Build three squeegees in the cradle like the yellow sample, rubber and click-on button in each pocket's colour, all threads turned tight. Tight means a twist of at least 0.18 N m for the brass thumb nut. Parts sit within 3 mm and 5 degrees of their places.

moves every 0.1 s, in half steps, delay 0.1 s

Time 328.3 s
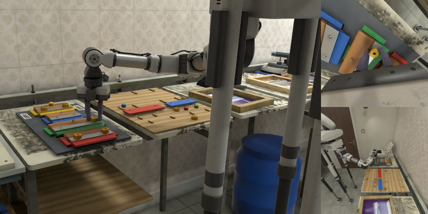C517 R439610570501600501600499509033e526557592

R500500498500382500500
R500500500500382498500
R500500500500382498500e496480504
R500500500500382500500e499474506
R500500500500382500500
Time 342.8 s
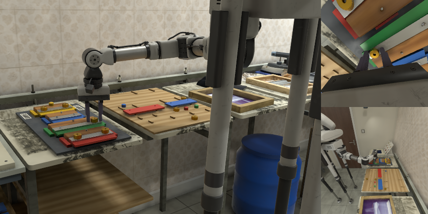C517 R439610570501600501411501455033e525540595

R500500500500382500500e496490500
R500500500500382500500
R500500500500382500500e494486499
R500500498500390500500
R500500500500428500500
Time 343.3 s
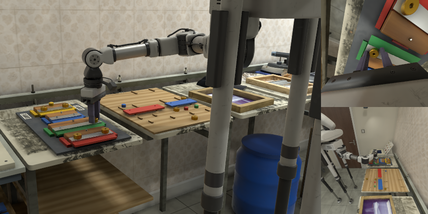C517 R439610569501600501502501400033e524538595

hold
hold
R500500500500500500500
hold
hold
R500500500500506500467
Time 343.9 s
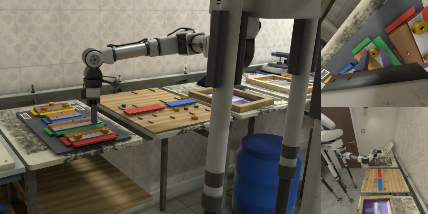C517 R439610570501600501515500401033e524538595

R500500500500518500500
R500500500500554500500e500500500
R500500500500590500500
R500500500500610500500e502506500
R500500500500616500500
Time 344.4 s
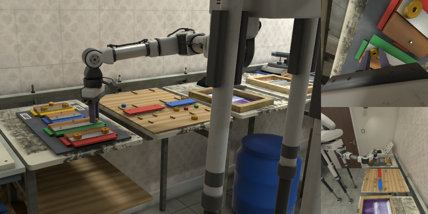C517 R439610570501600501461501408025e525539595

R500500500500616500500e502506500
R500500500500616500500
R500500500500616500500
R500500500500616500500e500514498
R500500500500616500500
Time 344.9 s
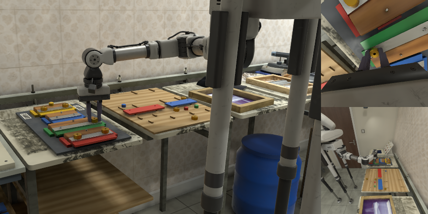C517 R439610570501600500401501485025e525542595

R500500500500616500500e502506500
R500500500500616500500
R500500500500616500500
R500500500500616500500
R500500502500616500500e502512498
